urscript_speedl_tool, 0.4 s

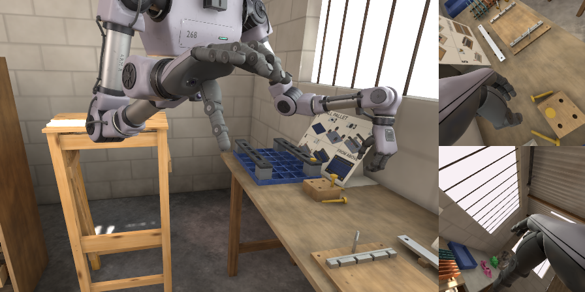R 38 57 322, 53 56 -64, 50 -81 -29, 96, tips 15 -12 123, 26 105 124, 5 106 125, -16 106 122, -40 102 103. L 516 310 827, -17 88 45, -16 -47 87, 36, tips 15 -21 125, 23 -73 126, 5 -73 126, -11 -40 66, -27 -38 59. Base. Camera 482, 1 31 95, 100 -3 0

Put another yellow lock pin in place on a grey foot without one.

speedl(in_tool([0.000, 0.000, 0.000, 0.00, 0.00, 0.00]), a=5) # right
rq_move(0) # right
set_thumb([0.000, 0.000, 0.000]) # right
set_index([0.000, 0.000, 0.000]) # right
set_middle([0.000, 0.000, 0.000]) # right
set_ring([0.000, 0.000, 0.000]) # right
set_little([0.000, 0.000, 0.000]) # right
speedl(in_tool([0.045, -0.084, 0.193, -0.10, 0.07, 0.21]), a=5) # left
rq_move(157) # left
set_thumb([0.000, 0.000, 0.000]) # left
set_index([0.000, 0.000, 0.000]) # left
set_middle([0.000, 0.000, 0.000]) # left
set_ring([0.000, 0.000, 0.000]) # left
set_little([0.000, 0.000, 0.000]) # left
set_base([0.000, 0.000, 0.000])
